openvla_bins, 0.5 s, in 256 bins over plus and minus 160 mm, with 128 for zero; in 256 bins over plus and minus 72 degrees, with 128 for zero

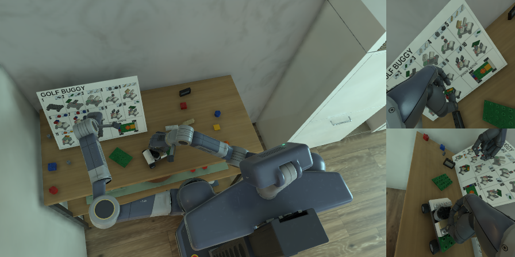R -164 105 1309, -8 47 88, -96 -28 6, 0, tips 18 41 105, 20 50 107, 7 45 63, -10 43 56, -22 42 51. L -405 1 1229, -8 47 88, 16 88 -45, 11, tips 17 -29 107, 18 -65 108, 6 -43 74, -10 -40 66, -22 -39 59. Base. Camera 1268, 9 -47 -88

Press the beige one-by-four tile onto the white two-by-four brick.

128 131 133 128 128 128 0 127 121 132 127 135 132 128 128 128 128 128 128 128 128 128 128 128 128 128 128 128 29 128 128 128 128 128 128 128 128 128 128 128 128 128 128 128 128 128 128
